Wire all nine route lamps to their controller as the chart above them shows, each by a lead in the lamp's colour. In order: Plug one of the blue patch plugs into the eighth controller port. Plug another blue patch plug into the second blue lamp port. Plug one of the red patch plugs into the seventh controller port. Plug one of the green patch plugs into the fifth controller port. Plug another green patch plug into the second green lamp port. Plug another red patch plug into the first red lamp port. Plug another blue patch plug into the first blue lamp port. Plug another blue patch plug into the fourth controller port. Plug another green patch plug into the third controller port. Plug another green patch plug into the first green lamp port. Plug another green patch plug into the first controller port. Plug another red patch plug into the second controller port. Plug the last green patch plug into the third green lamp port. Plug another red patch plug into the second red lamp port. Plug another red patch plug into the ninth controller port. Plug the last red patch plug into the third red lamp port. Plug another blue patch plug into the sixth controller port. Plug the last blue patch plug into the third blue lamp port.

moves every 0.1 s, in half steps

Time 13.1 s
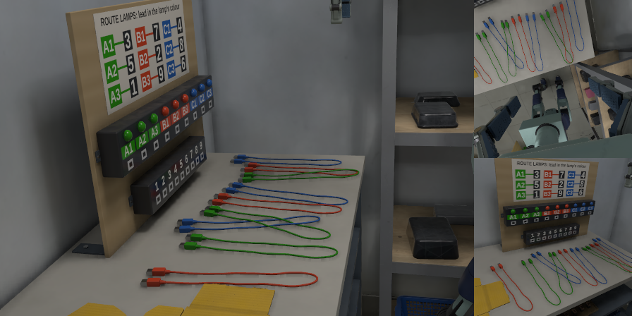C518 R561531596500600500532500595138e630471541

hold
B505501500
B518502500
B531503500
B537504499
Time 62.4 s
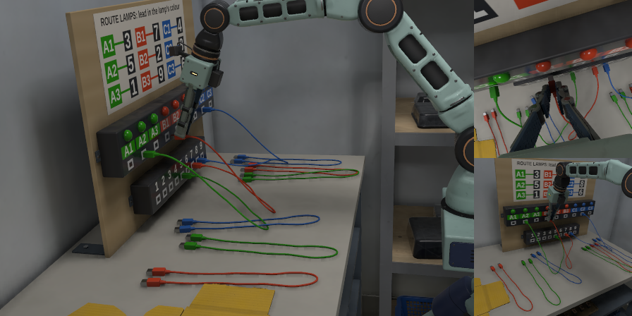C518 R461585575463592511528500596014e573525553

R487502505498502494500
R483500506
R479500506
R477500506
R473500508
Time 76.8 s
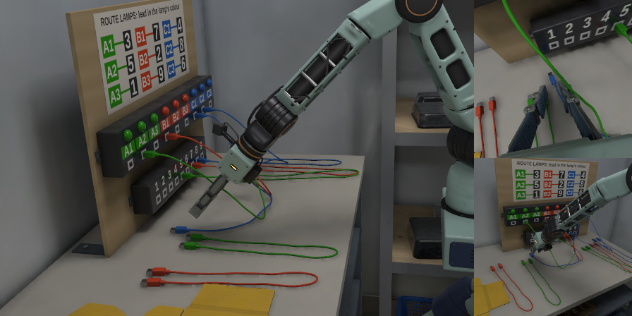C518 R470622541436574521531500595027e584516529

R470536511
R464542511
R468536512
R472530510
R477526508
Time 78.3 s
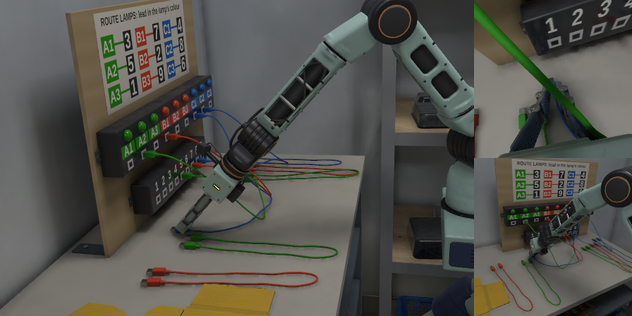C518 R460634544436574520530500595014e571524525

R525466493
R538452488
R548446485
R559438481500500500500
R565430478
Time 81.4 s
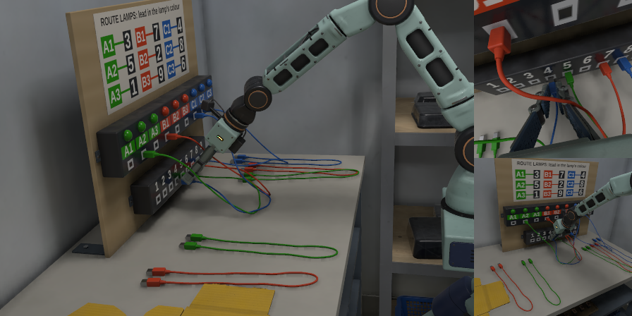C518 R461618582435574519528499596014e579520553

R479500506
R477500506
R475500507
R469500509
R477500506
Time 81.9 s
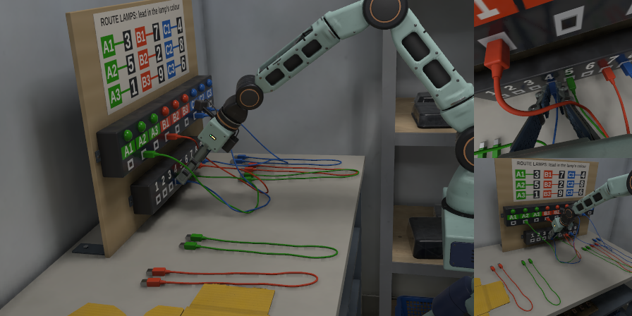C518 R458618583437575519529500596014e577522554

R479500506
R486500503
R494500502
R496500501
hold
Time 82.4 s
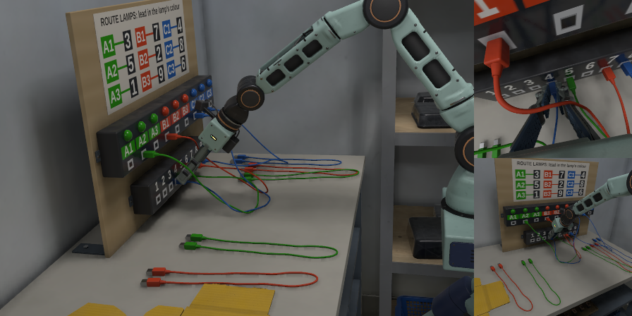C518 R458618583436575519529500596014e577522554

hold
R494500502501500502513
hold
hold
hold
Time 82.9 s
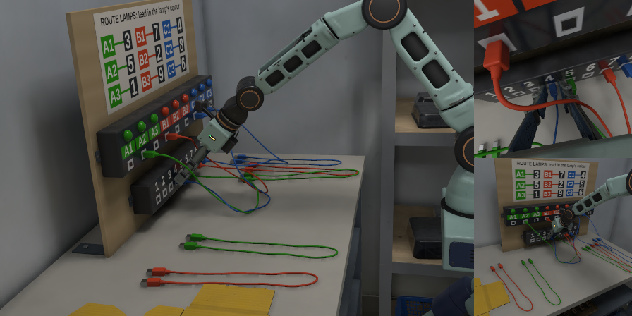C518 R458618584436574519529500596027e577522554

R502500499
hold
R508492497
R521476492
R534460489
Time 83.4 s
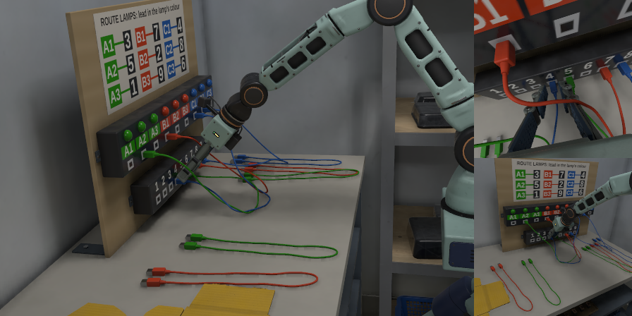C518 R461615582435574519529500596027e579520553

R544448486
R550440480
R557436470
R557446451
R548464429
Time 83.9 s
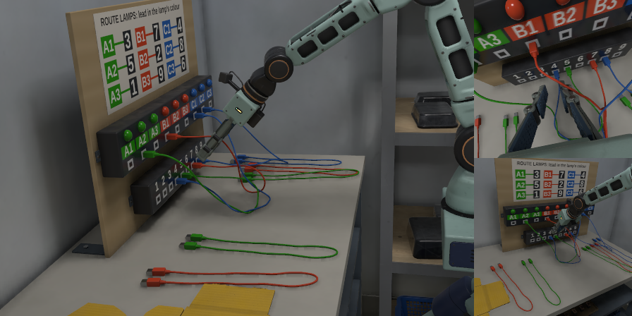C518 R475599573435573519529500596027e597511546

R535482410
R526496403
R521502401501498497500
R520504399
R521506401
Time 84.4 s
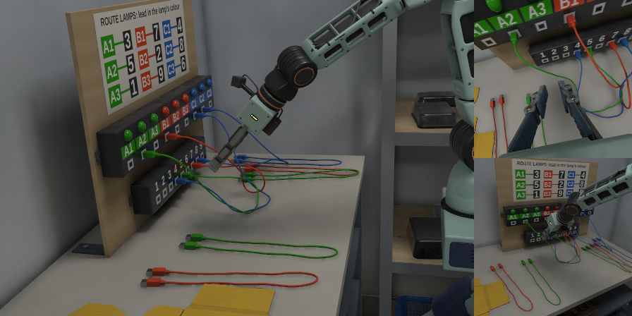C518 R483599546435574519528499596027e606508537

R521508401
R514526412
R505554432
R492580460e447514490
R483586487498500501500
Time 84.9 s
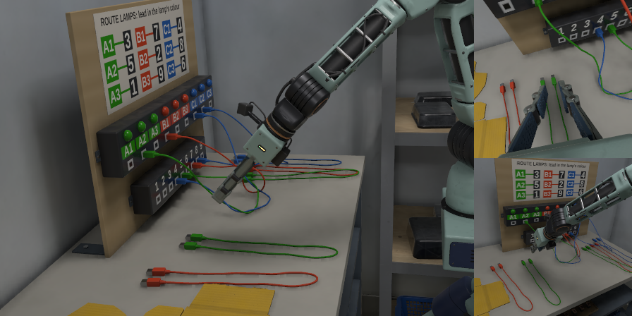C518 R484612528436574519528499596027e601509532

R479578501
R481556505
R487530505
R494510502
hold
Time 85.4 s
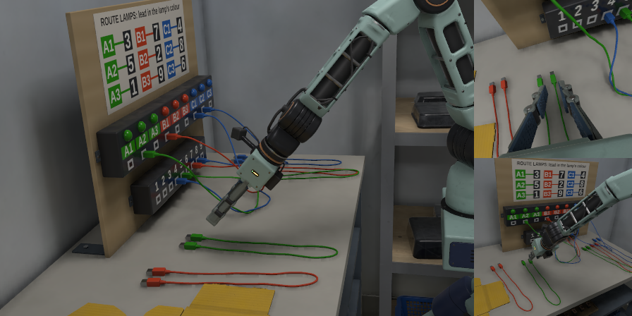C518 R480622529435574519528500596027e590513530

hold
hold
R489512504
R477526508
R472534510
R472532510
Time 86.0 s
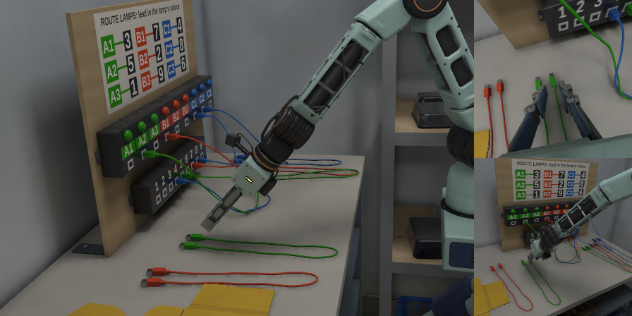C518 R476627531436574519528500596027e585515529

R474528510
R477526506
R481522505
R483518506
R491510503500498500500
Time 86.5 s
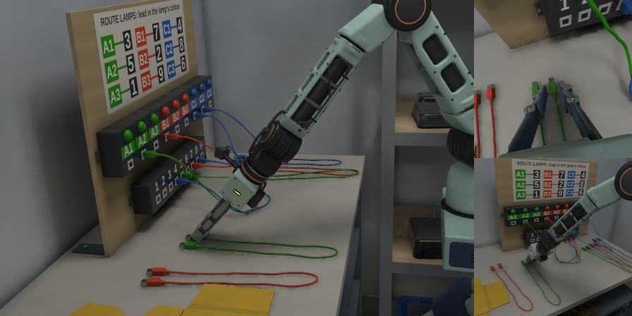C518 R470634533436574519528500596027e577520527

hold
hold
hold
R500500500500500500473
hold
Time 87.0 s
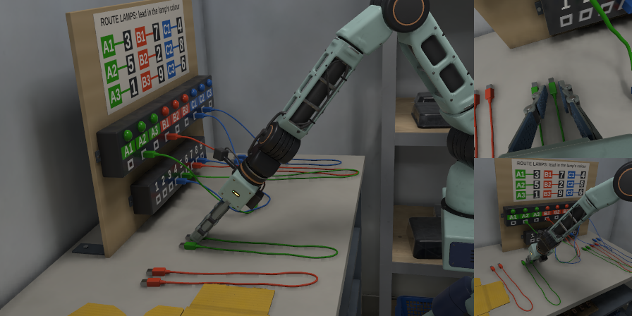C518 R470634533435574518527500596026e577520527

hold
hold
hold
hold
R502498499
R516488496
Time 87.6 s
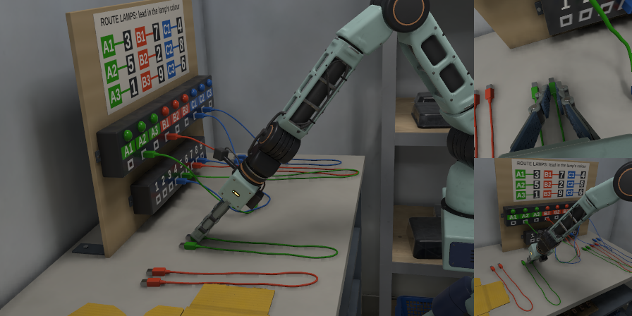C518 R470634533435574518527500596014e577520528

R529472492
R531452491
R527440492
R523424494
R521408494
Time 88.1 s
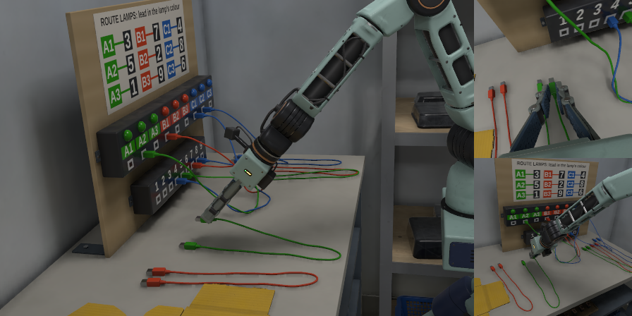C518 R477620531435574518527500596014e590513531

R519402499
R516402509
R512416534
R505432560
R497460584
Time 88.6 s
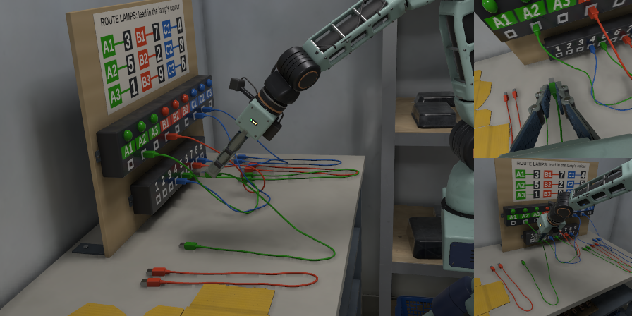C518 R481596537435574518527500596014e606508536

R490488595
R485506599
R483516598
R474534586
R464554571
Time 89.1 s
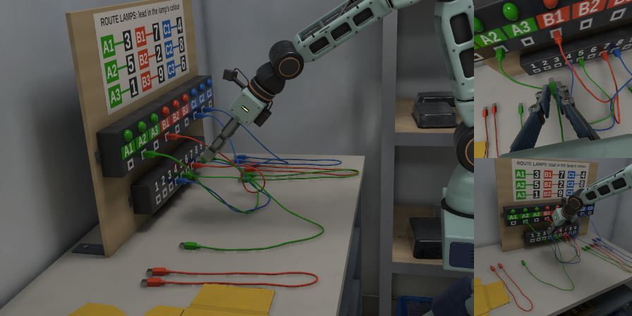C518 R477598563435574518527500596014e601509542

R458572547
R458578526
R462568514
R466552511
R469530507
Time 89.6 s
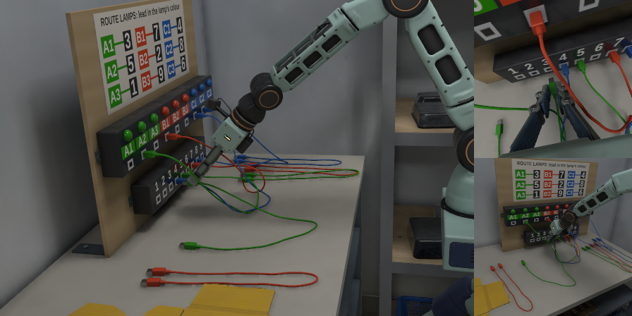C518 R466616571436574518527500596014e584517546

R472514506
R482504504
hold
hold
hold
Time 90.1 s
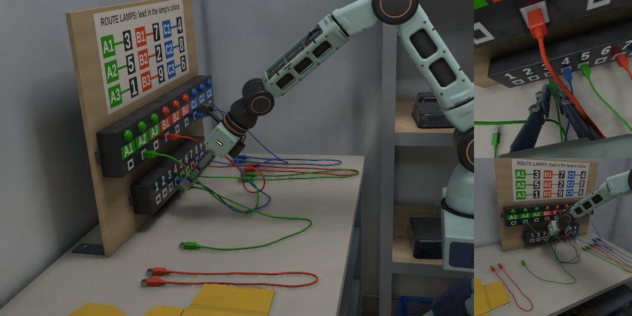C518 R462618572435574518527500596014e580519547

hold
R492500501
R482500504
R479500506
R479500506
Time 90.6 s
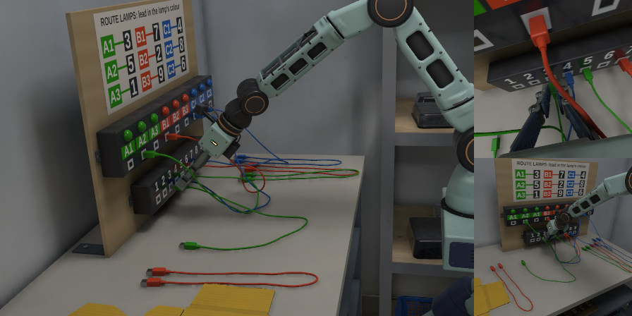C518 R458618573436574518527500596014e578520548

R479498506
R477500506
R475500507
R471500508
R477500506
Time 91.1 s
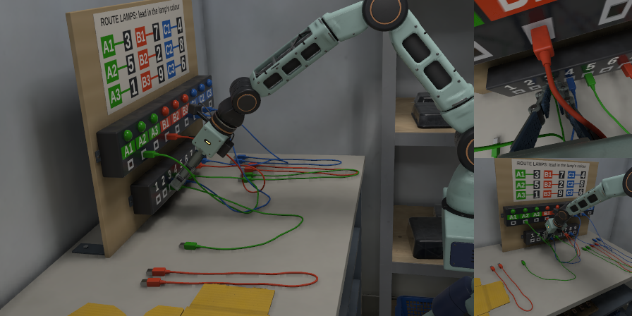C518 R455618574437576518528500596014e575523550

R481500505
R489500504
R496500501
R498500501
hold
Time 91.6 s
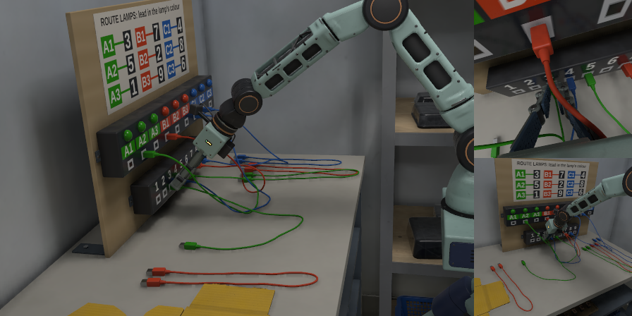C518 R456618574436574518527500596014e576522550

hold
R496500501501500502513
hold
R498500501500500500500
hold
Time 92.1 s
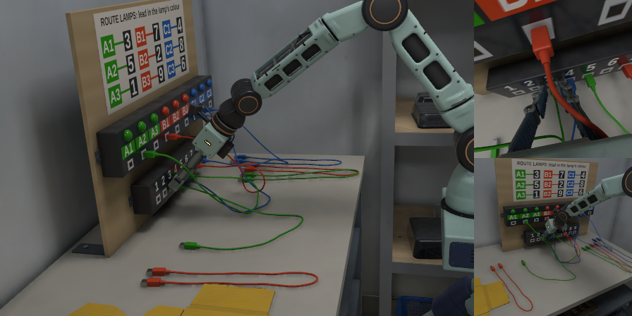C518 R455618574436574519527500596027e575522549

R508492497
R521478494
R534460489
R544448486
R553440481
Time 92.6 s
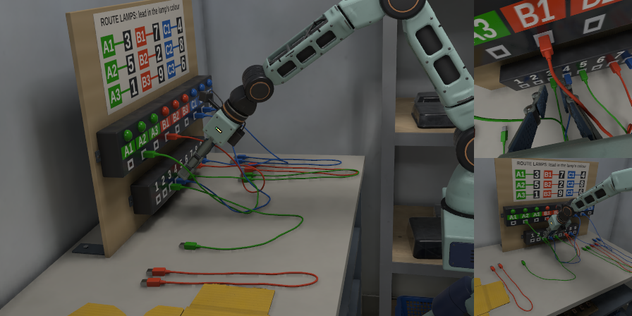C518 R463609571435574519527500596027e584517548

R559436470
R557446451
R546464428
R535484410
R526496403
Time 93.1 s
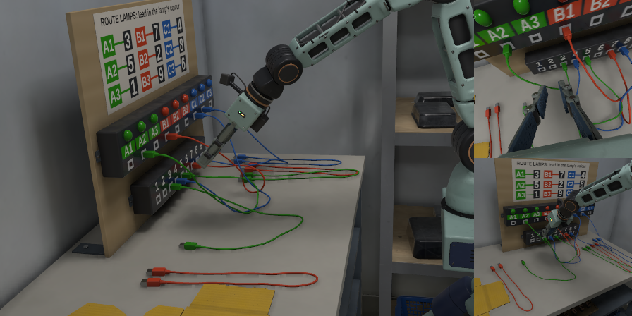C518 R476598553435574519527500596027e601509539

R523502400
R521504401500498500500
R521506401
R522508403
R514526412
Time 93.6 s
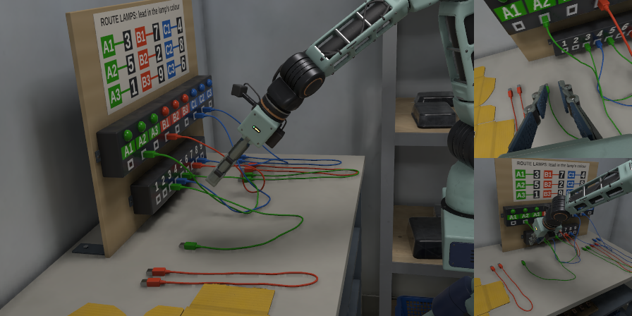C518 R482600526435574518527500596027e604508533

R503554433e463510486
R490578461
R483588487
R481578501
R481554507
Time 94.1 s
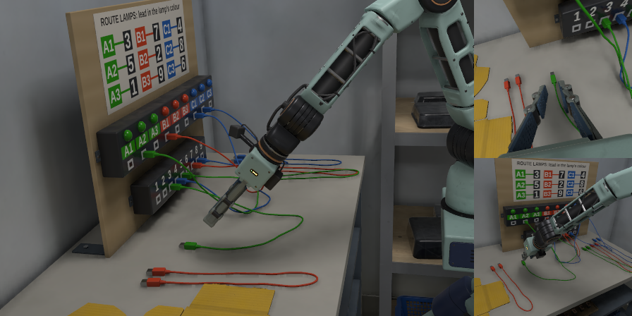C518 R479620519435574518527500596027e591513528

R485530506
hold
R498502501500498500500
hold
hold
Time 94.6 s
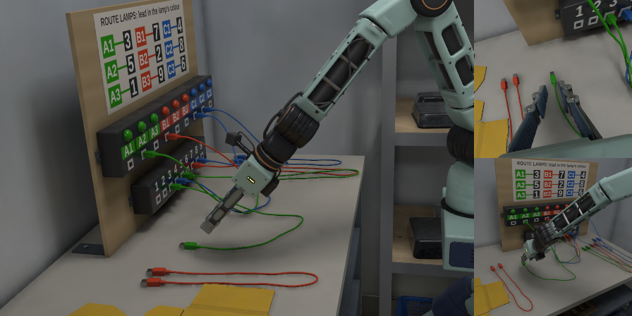C518 R477622520435574517526500597027e588514527

R485516506500502500500
R469534509500504500500
R465544509
R467538510
R471532508
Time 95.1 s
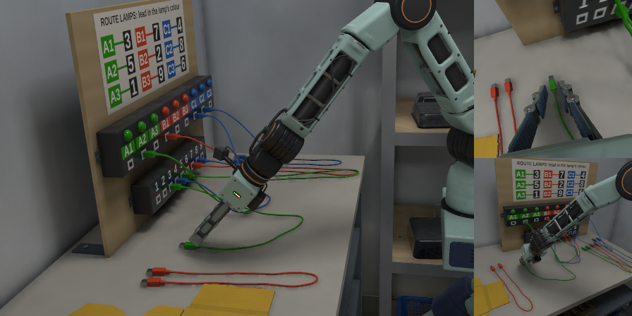C518 R470631522436574519528500596027e579519525

R477528506498500501500
R486514503
hold
R500500500
hold
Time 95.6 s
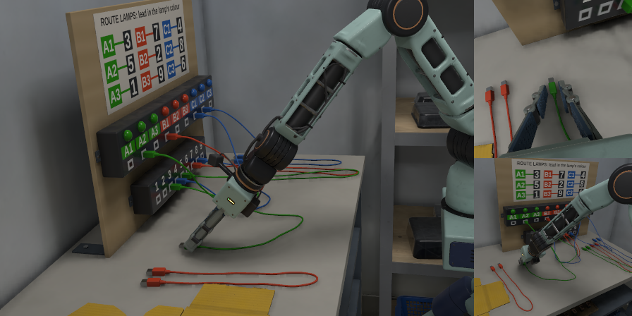C518 R467634523435574518528501596027e575522524

R500500500500500500473
hold
hold
hold
hold
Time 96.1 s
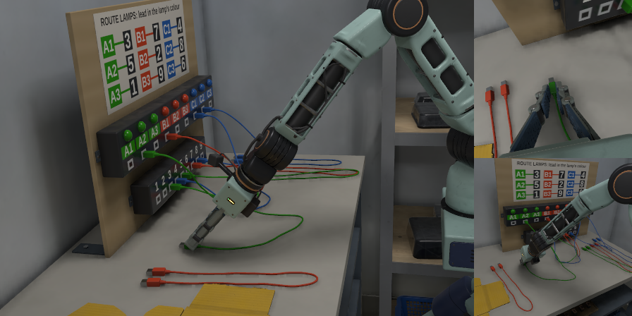C518 R467634523435574518528501596014e575522524

hold
R500496500
R504480499
R506458498
R508436499
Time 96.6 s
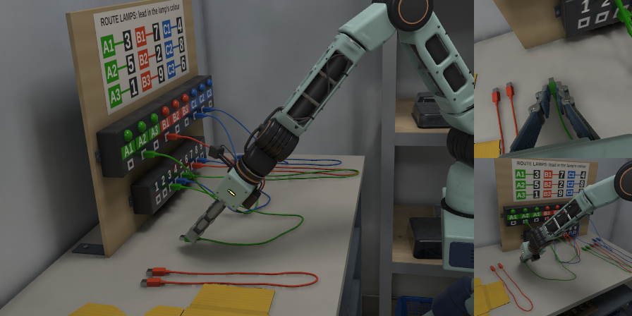C518 R468628523435574518528501596014e578520526

R506424500
R501410497
R493402498
R483400500
R470404500
